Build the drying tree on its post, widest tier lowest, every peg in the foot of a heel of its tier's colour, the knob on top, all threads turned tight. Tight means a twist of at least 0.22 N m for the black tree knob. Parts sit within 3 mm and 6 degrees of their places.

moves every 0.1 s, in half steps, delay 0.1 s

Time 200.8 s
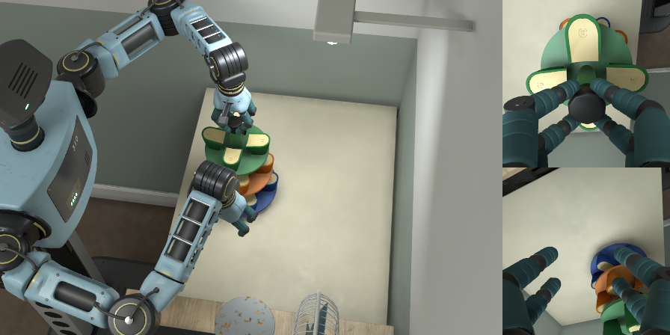C558 R476821419509599515413500550055t519464631i519536631m481536631r481464631e432793350 L478810479500600500404500527009t521511629i519486630m481489629r481513630e437777541

Lt497493497i502521490m502517491r502478489
Lt497494498i502520491m502515492r502479490
Lt496495498i502519491m502514493r502480491
Lt496496498i502518491m502513493r502481491
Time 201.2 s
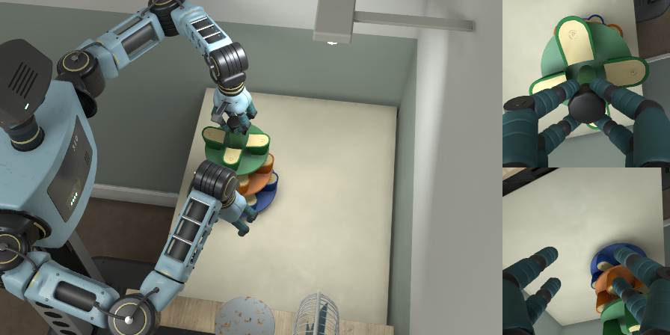C558 R476821419509599515413500550055t519464631i519536631m481536631r481464631e432793350 L478810479500600500409500542009t521511629i519486630m481489629r481514630e437777540

Lt496497498i502517492m502511494r502483492
Lt499498499i502512495m502508496r502487495
Lt499499500i501504499m501503499r501496499
L494494498t500501500i500499500m500499500r500501500
Lt499503500i500497500m500497500r500503500
L494494498t499505500i500496500m500495500r500505500
Lt498520501i500483500m500480500r500518500
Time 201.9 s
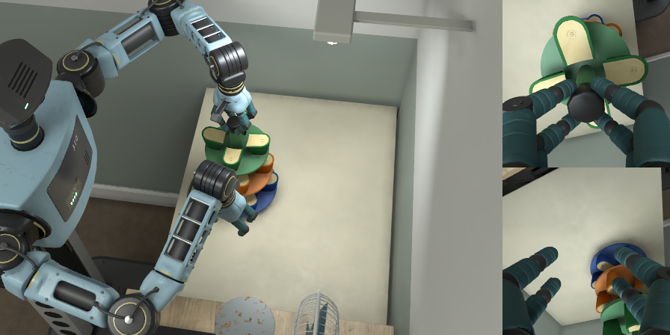C558 R476821419509599514413500550055t519464631i519536631m481536631r481464631e432793350 L477810479500600500410500544015t522513629i519482631m481487630r481516630e437777540

L496494496t498527501i500477500m500473500r500520501
L496480496t498523501i500482500m500472500
L500462496t498509500i500493500m500488500r500508500e506482492
L509432482494500496500t499500501m500499501e515470481
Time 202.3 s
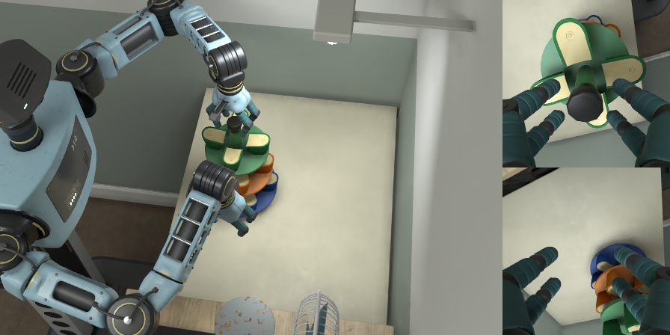C558 R476821419509599515413500550055t519464631i519536631m481536631r481464631e432793350 L477809479500600500410500544057t520537630i519464631m481464630r481533631e437777540

L524410463488500491500t499497501i500502500r500501500e522452469
L544402432477502483500e528448458
L561408409471500478500t500499500m500502500
L561428409469500476500
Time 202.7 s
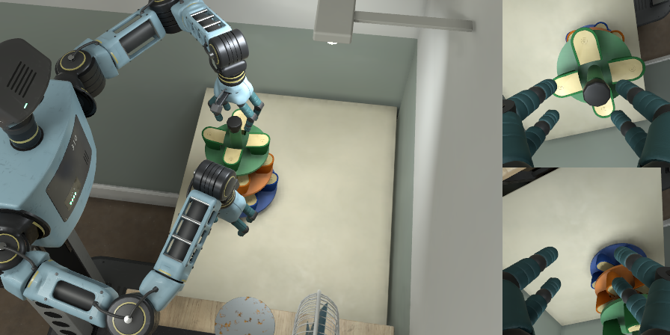C558 R476821419509599514413500550055t519464631i519536631m481536631r481464631e432792350 L482796473505600493411508544057t518536631i519463631m481463631r481536631e441769535

L550450425475500481500
L531470452483500487500
hold
hold
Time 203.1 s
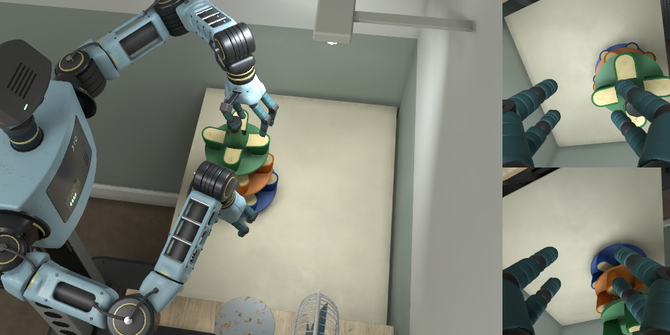C558 R476821419509599515413500550055t519464631i519536631m481536631r481464631e432792350 L490788462513597481412520543056t519536631i519464631m481464631r481536631e444767530

hold
hold
L498500498
hold
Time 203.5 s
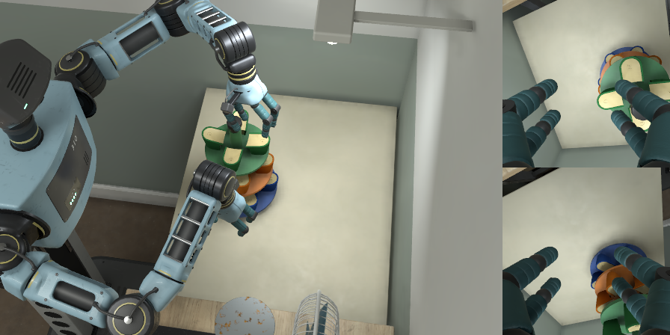C558 R476821419509599515413500550055t519464631i519536631m481536631r481464631e432792350 L490788461515597479412522542056t519536631i519464631m481464631r481536631e444767530

hold
hold
hold
hold
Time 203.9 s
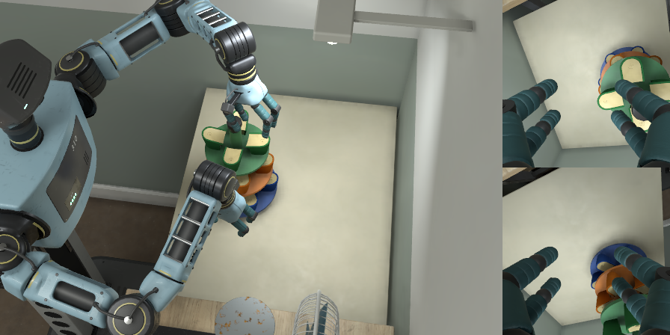C558 R476821419509599515413500550055t519464631i519536631m481536631r481464631e432792350 L490788461515597479412522542056t519536631i519464631m481464631r481536631e444767530

hold
hold
hold
hold
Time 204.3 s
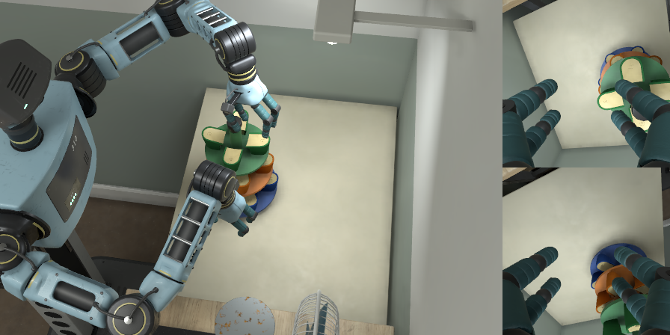C558 R476821419509599515413500550055t519464631i519536631m481536631r481464631e432792350 L490788461515597479412522542056t519536631i519464631m481464631r481536631e444767530

done
